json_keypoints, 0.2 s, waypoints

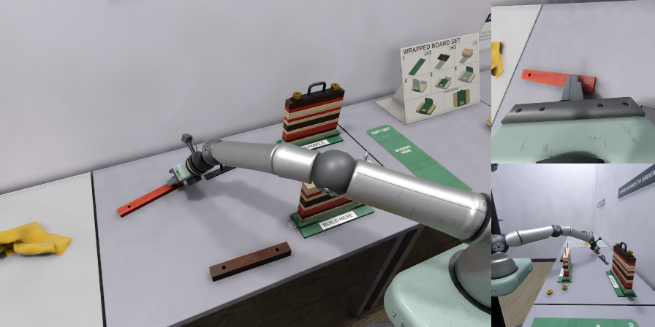R 697 575 28, 41 59 -70, 49 -79 -38, 0. Camera -69 631 777, 68 -28 -68, -39 -92 -1
{"arm": {"points": [648.5, 504.7, 112.0, 692.4, 583.3, 31.9, 702.2, 567.5, 24.4]}}

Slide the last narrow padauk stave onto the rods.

{"arm": {"points": [621.0, 509.2, 112.0, 665.4, 587.6, 32.1, 675.3, 571.8, 24.7]}}
